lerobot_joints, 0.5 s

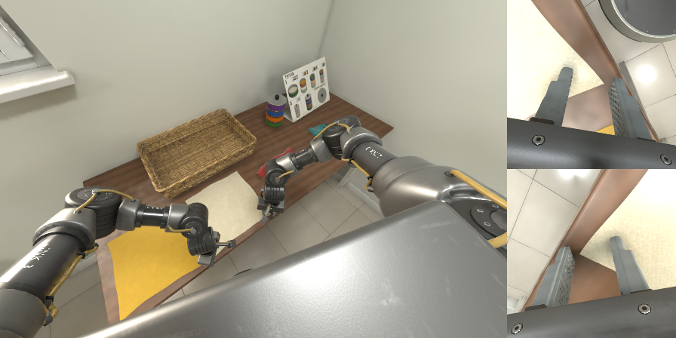R joints 66 25 -118 97 -52 -26 6, 395 -192 13, 1 2 -100, 46 89 2, 38. L joints 62 7 -120 102 -62 -36 66, 307 79 13, 2 -1 -100, -89 46 -2, 38. Torso joints 899. Base. Camera 119 -24 786, 56 -19 -81, -32 -95 0
{"right_j1.pos": 66.1, "right_j2.pos": 24.9, "right_j3.pos": -118.3, "right_j4.pos": 97.3, "right_j5.pos": -52.4, "right_j6.pos": -26.1, "right_j7.pos": 6.0, "right_grip.pos": 34, "left_j1.pos": 61.5, "left_j2.pos": 7.4, "left_j3.pos": -119.8, "left_j4.pos": 102.1, "left_j5.pos": -62.0, "left_j6.pos": -35.7, "left_j7.pos": 66.3, "left_grip.pos": 34, "t1.pos": 899.5, "forward.pos": 0.0, "left.pos": 0.0, "turn_left.pos": 0.0}

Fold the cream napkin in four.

{"right_j1.pos": 66.0, "right_j2.pos": 23.8, "right_j3.pos": -118.1, "right_j4.pos": 96.1, "right_j5.pos": -52.6, "right_j6.pos": -25.8, "right_j7.pos": 6.1, "right_grip.pos": 24, "left_j1.pos": 61.7, "left_j2.pos": 7.2, "left_j3.pos": -119.4, "left_j4.pos": 100.4, "left_j5.pos": -61.5, "left_j6.pos": -34.3, "left_j7.pos": 64.8, "left_grip.pos": 25, "t1.pos": 899.1, "forward.pos": 0.0, "left.pos": 0.0, "turn_left.pos": 0.0}
